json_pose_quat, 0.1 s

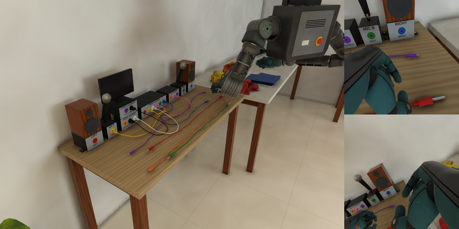R 345 -98 248, 8 89 -44, 99 -2 15, 9, tips 18 30 106, 18 64 108, 7 43 75, -10 40 66. L 437 180 56, 27 -38 -88, -82 -57 0, 8, tips 17 -30 106, 18 -64 107, 6 -43 74, -10 -40 66. Base. Camera -918 1194 726, 81 -37 -46, -42 -91 -1
{"right": {"position": [0.345, -0.098, 0.248], "rotation": [0.321, -0.576, -0.623, -0.420], "gripper": 0.009, "thumb": [0.018, 0.030, 0.106], "index": [0.018, 0.064, 0.108], "middle": [0.007, 0.043, 0.075], "ring": [-0.010, 0.040, 0.066]}, "left": {"position": [0.437, 0.180, 0.056], "rotation": [0.111, 0.861, -0.448, 0.213], "gripper": 0.008, "thumb": [0.017, -0.030, 0.106], "index": [0.018, -0.064, 0.107], "middle": [0.006, -0.043, 0.074], "ring": [-0.010, -0.040, 0.066]}, "base": [0.000, 0.000, 0.000]}

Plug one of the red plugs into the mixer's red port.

{"right": {"index": [0.017, 0.064, 0.108]}, "left": {"position": [0.434, 0.166, 0.033], "rotation": [0.119, 0.846, -0.475, 0.210], "gripper": 0.009, "thumb": [0.017, -0.029, 0.106], "index": [0.017, -0.064, 0.108], "ring": [-0.010, -0.040, 0.065]}}
